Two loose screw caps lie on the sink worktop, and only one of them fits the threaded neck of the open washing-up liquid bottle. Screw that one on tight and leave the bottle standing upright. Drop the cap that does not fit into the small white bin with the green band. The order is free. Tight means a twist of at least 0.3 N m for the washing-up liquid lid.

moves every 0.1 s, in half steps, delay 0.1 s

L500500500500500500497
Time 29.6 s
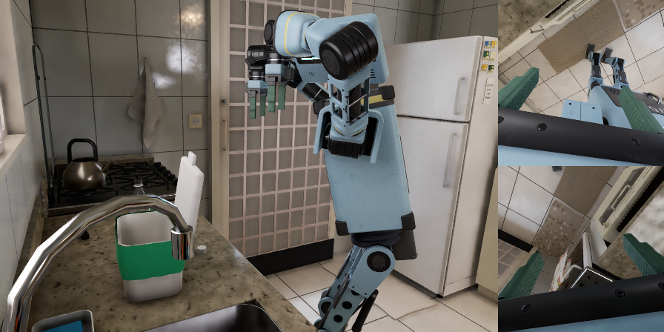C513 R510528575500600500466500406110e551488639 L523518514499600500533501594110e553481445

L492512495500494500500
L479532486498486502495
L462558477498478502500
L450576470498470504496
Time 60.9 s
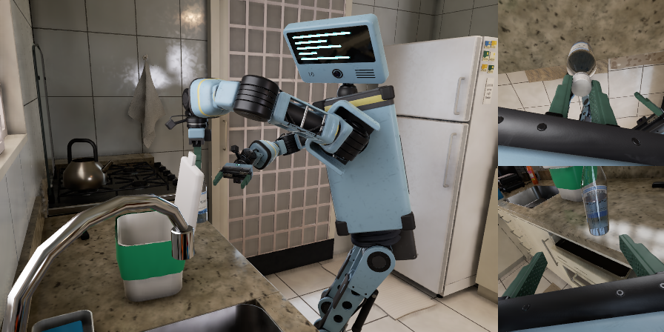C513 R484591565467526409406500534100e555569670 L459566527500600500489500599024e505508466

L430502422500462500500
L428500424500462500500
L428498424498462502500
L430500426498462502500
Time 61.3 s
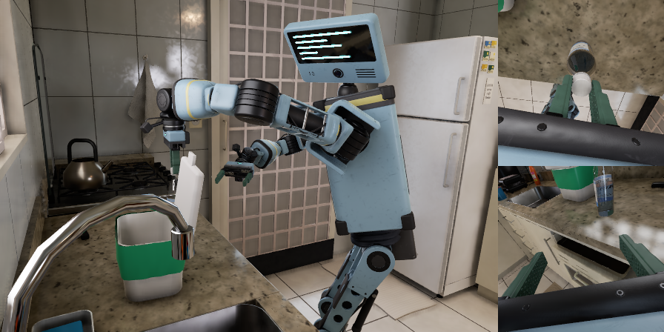C513 R485590568468526409406500533100e557570672 L444566510501600501462500592024e505510464

L432500428500464502500
L441502437500474500500e480522526
L454506450500486500500
L467512467500494502500
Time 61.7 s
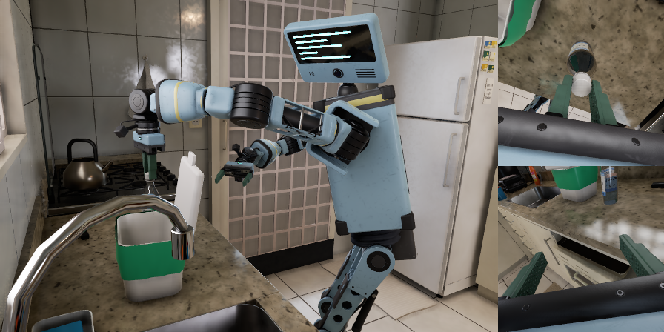C513 R485590568468526409406500533100e557570671 L429566495500600500440500580024e502513469

L478512480498498502500
L491514489
L496510496
hold
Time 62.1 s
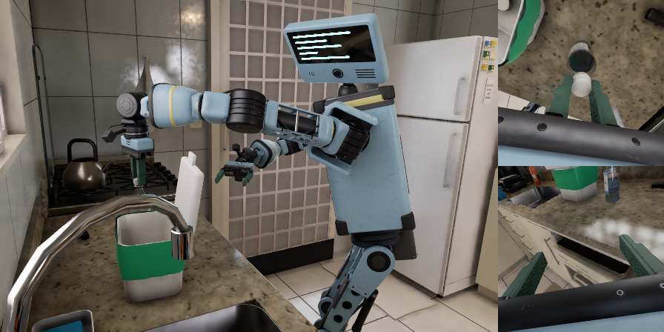C513 R485590568468526409406500533100e557570672 L424569490500600500437500578024e499516473

hold
R498500500
hold
hold
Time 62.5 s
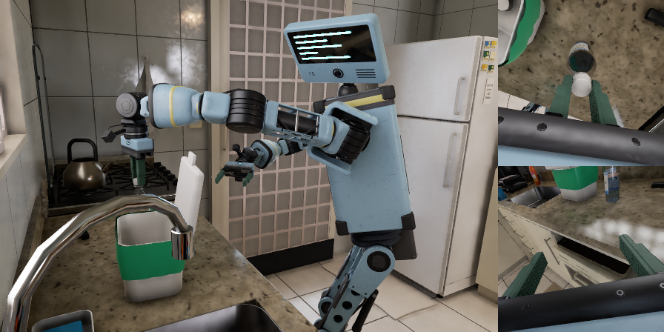C513 R485590568468525409406500533100e557570671 L424569490500600500437500578024e499516473

hold
hold
R496498498
hold
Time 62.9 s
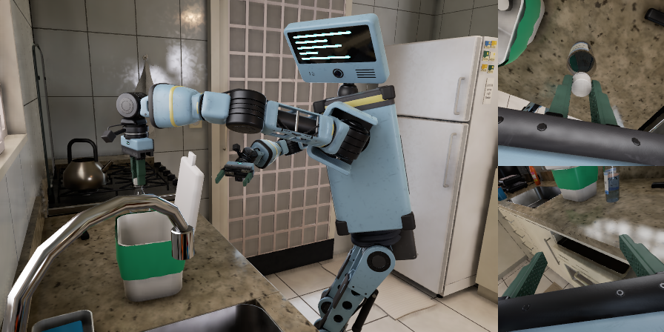C513 R485590568468525409406500533100e557570672 L424569490500600500437500578024e499516473

hold
hold
R498500500 L498500500500500500500
hold
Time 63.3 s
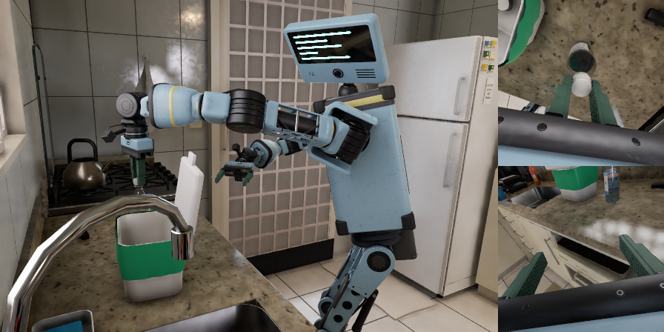C513 R485590568468525409406500533100e557570671 L424569490500600500437500578024e499516473

hold
L500500500
L500498500500500500500
hold
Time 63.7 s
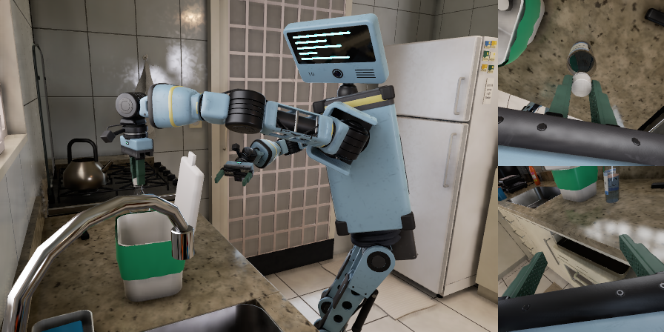C513 R484589568468526409406500533100e557570672 L424569490500600500437500578024e499516473

hold
hold
hold
L502500500500500500526
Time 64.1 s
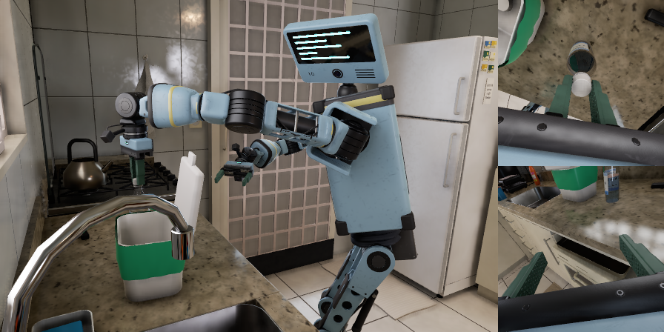C513 R484589568468526409406500533100e557570672 L424569490501600500437500578024e499516473

hold
hold
hold
L500496500500500500503
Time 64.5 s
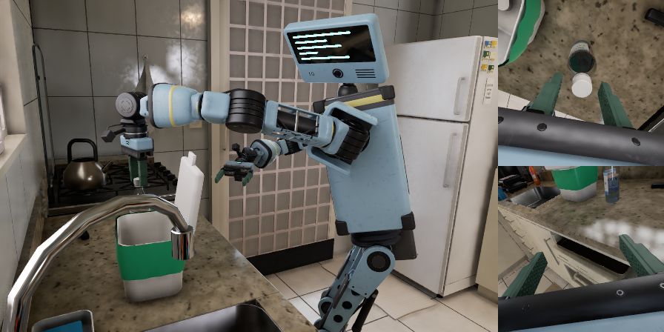C513 R484589568468526409406500533100e557570671 L424569490501600500437500578050e499516473

L500484500
L500462500500500502509
L502434498
L519424493500500500508
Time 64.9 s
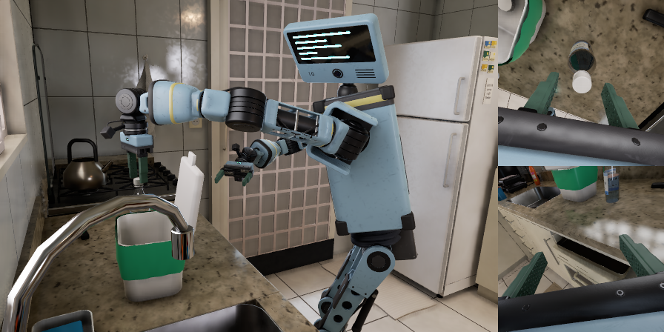C513 R484590568468526409406500533100e557570671 L424565490500600500437500578062e499515474

L541434487
L552458480498500500505
L550480480
L535496487500500498500
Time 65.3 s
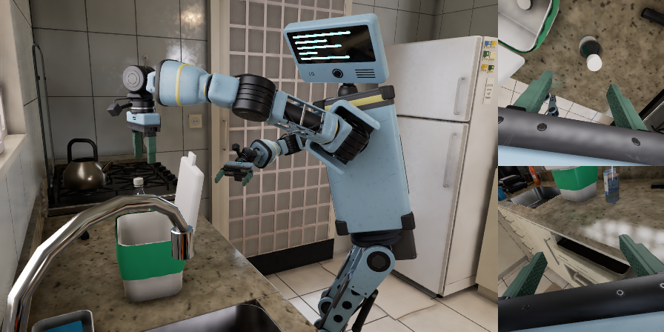C513 R484589568468525409406500533100e557570671 L431551487499600500437500578075e505507467

hold
hold
L500500502
R500500500
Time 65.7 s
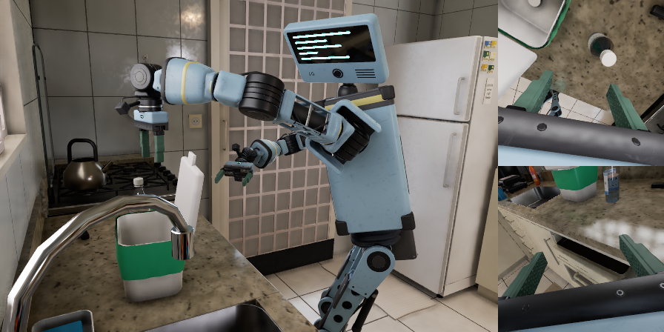C513 R484590568468526409406500533100e557570671 L436550485500600500437500578075e508507462

hold
hold
hold
hold
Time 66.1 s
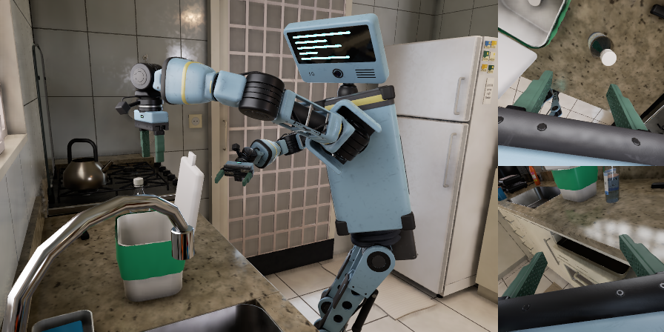C513 R484590568468526409406500533100e557570671 L436550485500600500437500578075e508506462

hold
hold
hold
hold
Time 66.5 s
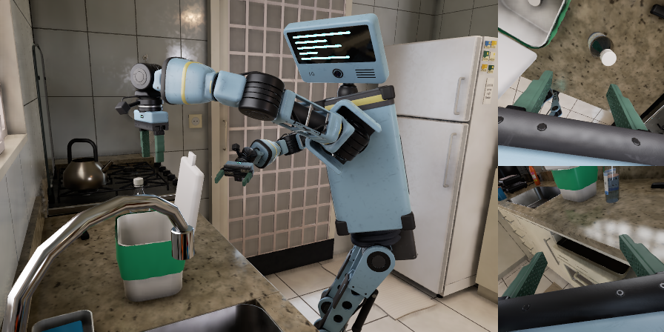C513 R484590568468526409406500533100e557570671 L436550485500600500437500578075e508506462

done
